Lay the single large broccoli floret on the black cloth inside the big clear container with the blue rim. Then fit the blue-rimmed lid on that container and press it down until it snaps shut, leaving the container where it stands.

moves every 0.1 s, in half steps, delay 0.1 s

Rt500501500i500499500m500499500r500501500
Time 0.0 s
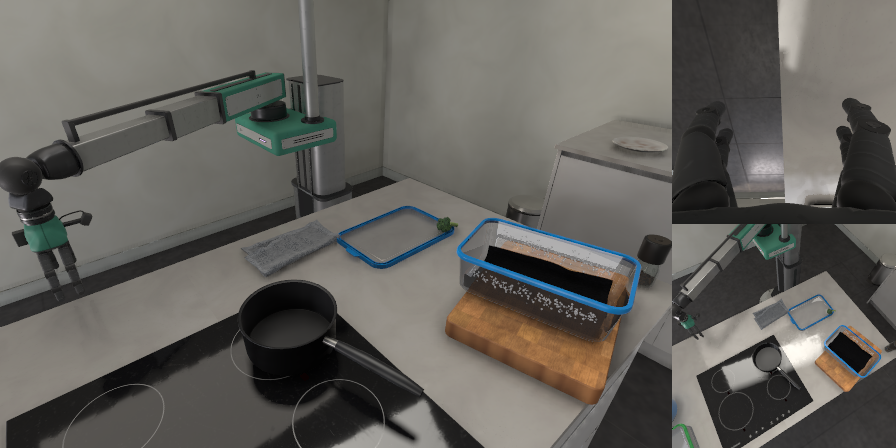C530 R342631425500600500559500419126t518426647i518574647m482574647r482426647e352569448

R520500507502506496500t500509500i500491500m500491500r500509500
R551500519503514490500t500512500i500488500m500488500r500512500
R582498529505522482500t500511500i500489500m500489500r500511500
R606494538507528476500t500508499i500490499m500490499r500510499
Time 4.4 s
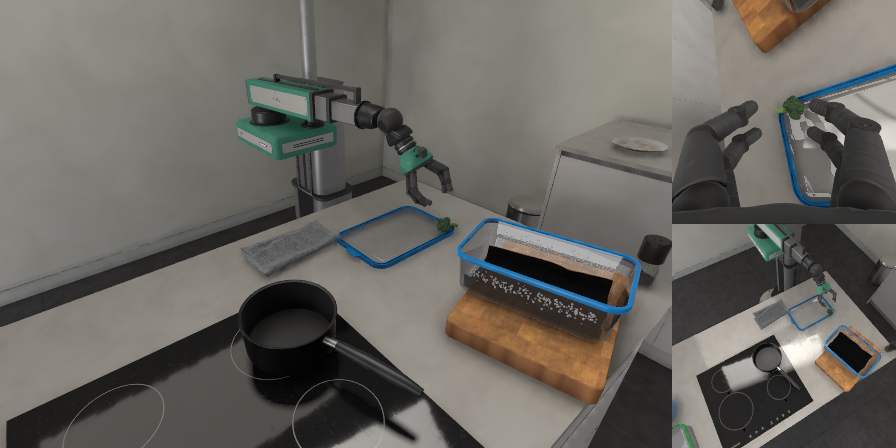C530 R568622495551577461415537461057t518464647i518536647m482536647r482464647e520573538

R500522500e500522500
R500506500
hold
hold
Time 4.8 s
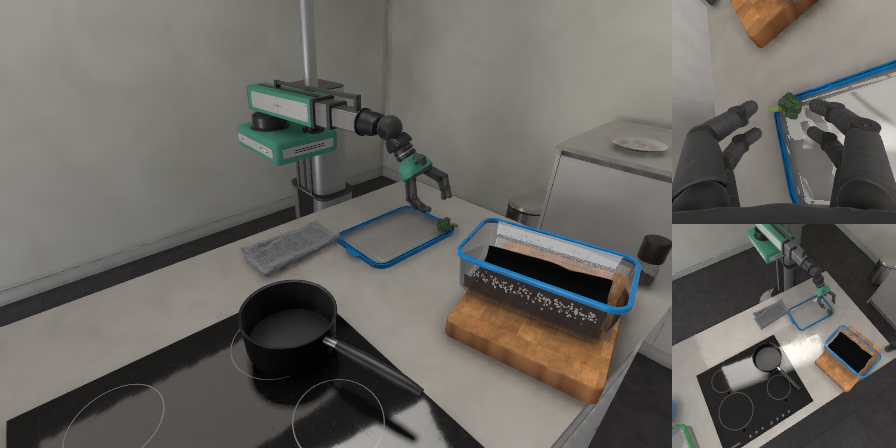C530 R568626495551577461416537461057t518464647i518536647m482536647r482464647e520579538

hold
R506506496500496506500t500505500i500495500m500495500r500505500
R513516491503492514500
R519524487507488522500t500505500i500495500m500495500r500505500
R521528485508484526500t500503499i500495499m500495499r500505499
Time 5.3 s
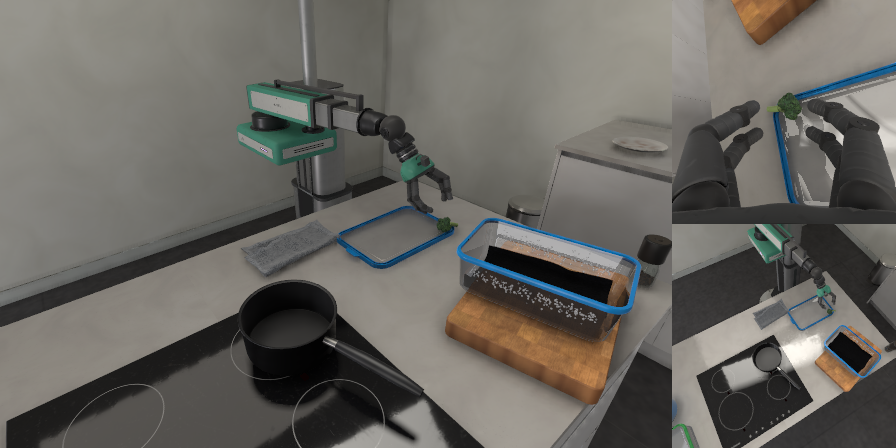C530 R570628494547581464415531458049t518468647i518533647m482533647r482467647e526578533

R521530483510484527500t500509498i500487497m500487497r500513497
R521532481514486531500t500503499i500496499m500496499r500504499
R517532483518490533500t500499501i500502501m500502501r500498501
R513528487524494535500
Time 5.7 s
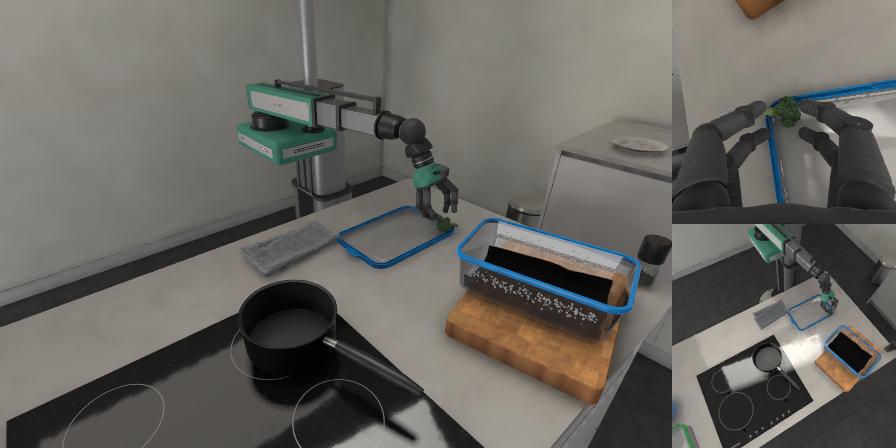C530 R574635491531592477415516451035t518474645i518524645m482524645r482476645e540578522

R510524493526498534500
R508516496526500532500
R504508498522500527500
R502504496515500519500
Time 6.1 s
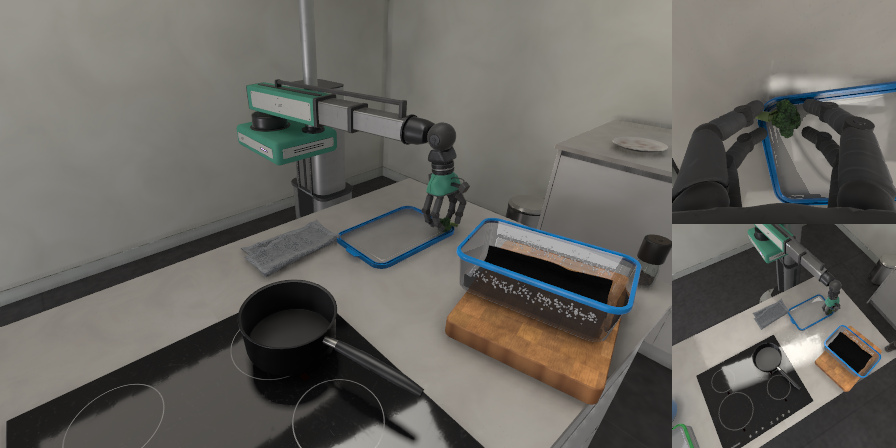C530 R576640490509599493413505451044t518470647i518530647m482530647r482470647e552578512

R500500498507500510500
R500500500502500504500
hold
hold
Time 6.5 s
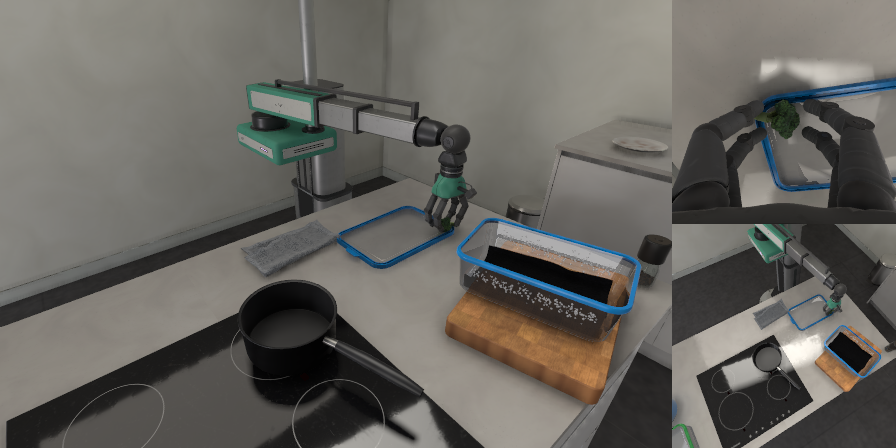C530 R575640490500600500413500451044t518470647i518530647m482530647r482470647e558578507

Rt500505500i500495500m500495500r500505500
hold
Rt500505500i500495500m500495500r500505500
Rt500505500i500495500m500495500r500505500
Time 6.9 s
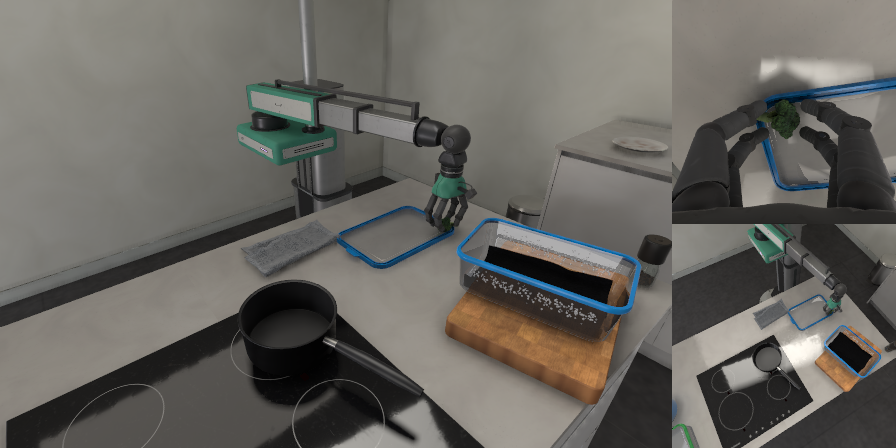C530 R576640490500600500413500451035t518475647i518525647m482525647r482475647e558579507

Rt500505500i500495500m500495500r500505500
Rt500505500i500495500m500495500r500505500
Rt500505500i500495500m500495500r500505500
Rt500505500i500495500m500495500r500505500
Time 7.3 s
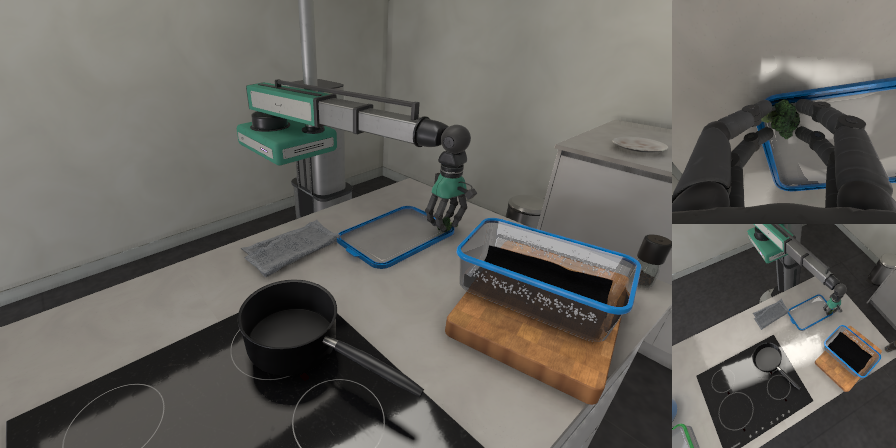C530 R576640490500600500413500451023t518481647i518520647m482520647r482480647e558579507

Rt500505500i500495500m500495500r500505500
Rt500505500i500495500m500495500r500505500
Rt500501500i500498500m500494500r500505500
Ri500500499m500500499r500505500
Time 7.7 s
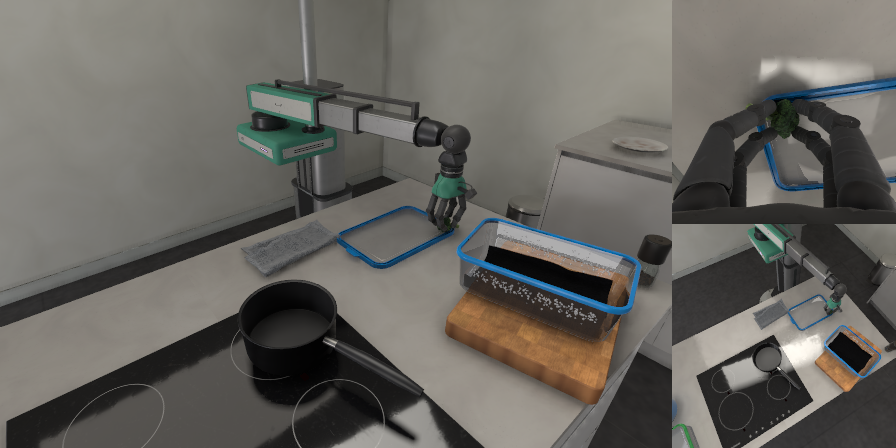C530 R576640490500600500413500451017t519484647i518517647m482516647r482485647e558579507

Rt500500499m500501499r500506499
Rt500505498i500494498m500494498r500504498
Rt500509497i500488496m500487496r500508496
Rt500511496i500483494m500482494r500511495
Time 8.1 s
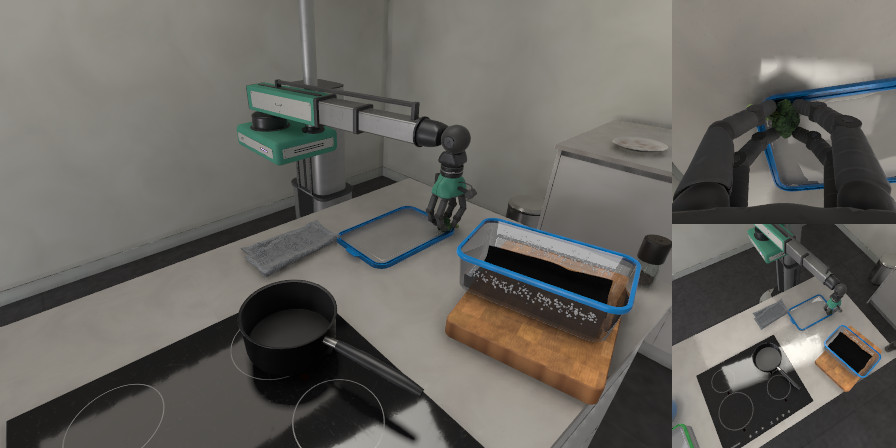C530 R576640490500600500413500451015t519485647i518516646m482515647r482487646e558579507

Ri500485495r500512495
Rm500486495
Rm500488495r500513495
Ri500487495
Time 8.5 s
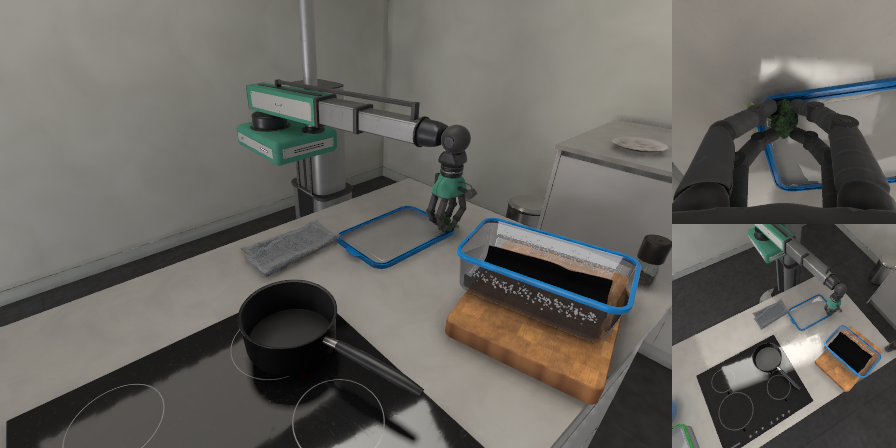C530 R576640490500600500413500451013t519485647i518515646m482513646r482488646e558579507

hold
R500500500498500498500
R500498500493500490500
R500496500485500481500
R500492500478500471500
